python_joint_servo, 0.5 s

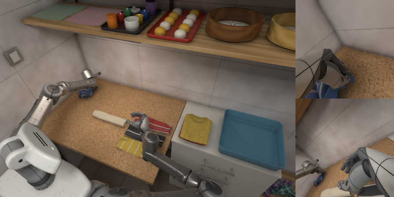R joints 41 59 -63 132 -6 -35 151, 554 -27 990, 11 95 -29, 99 -12 0, 29, tips 15 28 134, 26 73 136, 7 73 135, -11 43 71. L joints 81 47 -111 47 77 -49 97, 859 510 838, 13 -8 -99, -50 -87 0, 0, tips 18 -45 134, 27 -56 136, 6 -60 133, -11 -47 60. Torso joints 646. Base. Camera -13 -437 1806, 64 33 -69, 41 -91 -5
right.servo_j([0.719, 1.023, -1.098, 2.307, -0.106, -0.612, 2.641])
right.gripper.move(0.029)
right.move_thumb(0.015, 0.028, 0.134)
right.move_index(0.026, 0.073, 0.136)
right.move_middle(0.007, 0.073, 0.135)
right.move_ring(-0.011, 0.043, 0.071)
left.servo_j([1.414, 0.825, -1.933, 0.829, 1.344, -0.847, 1.693])
left.gripper.move(0.000)
left.move_thumb(0.018, -0.045, 0.134)
left.move_index(0.027, -0.056, 0.136)
left.move_middle(0.006, -0.060, 0.133)
left.move_ring(-0.011, -0.047, 0.060)
torso.move(0.646)
base.move(0.000, 0.000, 0.000)

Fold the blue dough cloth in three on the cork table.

right.gripper.move(0.030)
right.move_thumb(0.014, 0.027, 0.135)
right.move_ring(-0.011, 0.044, 0.071)
left.servo_j([1.481, 0.934, -1.936, 1.019, 1.286, -0.895, 1.744])
left.move_thumb(0.019, -0.060, 0.128)
left.move_index(0.023, -0.045, 0.132)
left.move_middle(0.006, -0.057, 0.132)
